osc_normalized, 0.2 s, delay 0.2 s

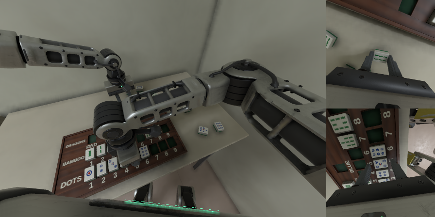R 229 119 52, 0 0 -100, -87 -50 0, 56. L 477 225 48, 0 0 -100, -53 85 0, 39. Base. Head 5 50. Camera 117 7 441, 64 5 -77, 9 -100 0

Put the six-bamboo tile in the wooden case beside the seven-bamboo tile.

[0.072, -0.149, 0.035, 0.001, -0.001, 0.127, -0.01, -0.093, -0.058, 0.049, -0.001, -0.002, 0.226, 0.46, 0.000, 0.000, 0.000, 0.000, 0.000]
